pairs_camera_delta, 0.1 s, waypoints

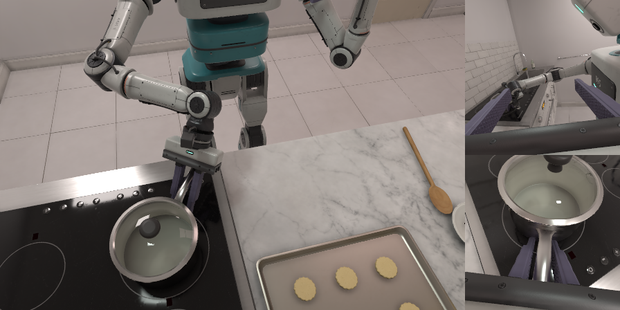R -125 130 708, -25 93 28, -93 -31 21, 31. L 166 -422 720, -90 39 -21, -44 -72 54, 128. Camera 699, 1 -58 -81

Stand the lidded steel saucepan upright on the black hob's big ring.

R: position x=+1 y=-6 z=+0 rotation rx=-0.7 ry=-0.2 rz=+0.1 grip=+30 | L: position x=+0 y=+0 z=+0
